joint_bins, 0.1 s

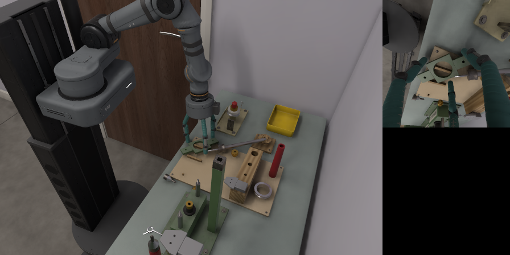R joints -95 90 55 113 -53 11 78, 419 149 15, 12 -12 -99, 46 89 -5, 101. Torso joints 801. Base. Camera 654 -574 805, -26 68 -68, 93 36 0

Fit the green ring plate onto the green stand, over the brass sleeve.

128 128 128 128 127 128 128 157 128 128 128 128
